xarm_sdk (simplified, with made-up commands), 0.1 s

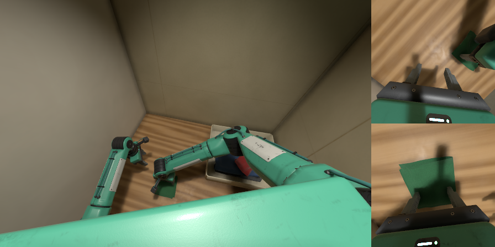R 387 65 18, -1 0 -100, 37 93 0, 72. L 507 176 106, 4 -27 -96, -99 -17 0, 60. Base. Head -9 52. Camera 130 -10 880, 61 -9 -79, -15 -99 0
right.set_servo_cartesian([387.2, 65.5, 18.4, -179.7, -0.6, 158.4])
right.set_gripper_position(559)
left.set_servo_cartesian([507.1, 176.0, 105.6, 179.8, -15.9, -80.1])
left.set_gripper_position(467)
base.move(0.0, 0.0, 0.0)
head.move(-8.6, 51.7)

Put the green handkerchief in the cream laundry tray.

right.set_servo_cartesian([387.0, 65.2, 15.6, -179.7, -0.6, 158.4])
head.move(-8.5, 51.8)
